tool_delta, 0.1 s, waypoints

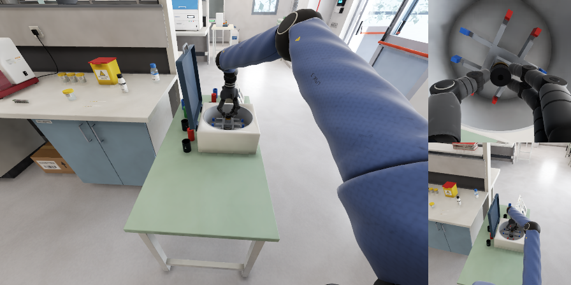R 88 558 937, 0 100 0, 94 0 34, 28, tips 0 -26 177, 15 24 179, -15 24 178. Base. Head -11 40. Camera 738, 0 65 76, 100 0 0

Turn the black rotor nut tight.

R501501500500500501486t500506498i500495499m500496499 B500501500 E501500
